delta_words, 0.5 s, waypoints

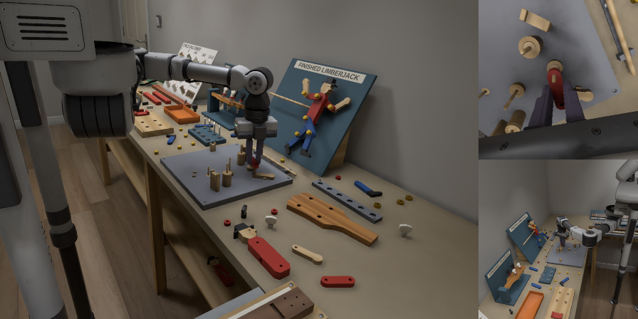R 62 379 811, 1 100 0, 97 -1 25, 16. Base. Camera 440, 2 43 90, 100 -5 0

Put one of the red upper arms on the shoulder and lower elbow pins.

R down 22 close 16 B500500500
